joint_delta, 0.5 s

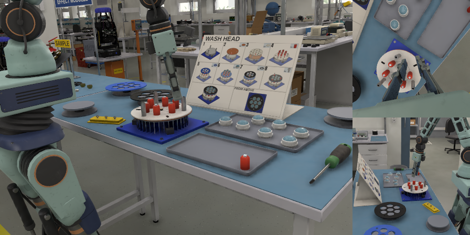R joints 31 20 -13 129 12 22 -13, 335 -276 136, 13 -12 -98, -65 -76 0, 31. Torso joints 440. Base. Camera -380 -1000 371, 67 68 -30, 70 -71 -6

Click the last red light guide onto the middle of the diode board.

R517599377357551578703500
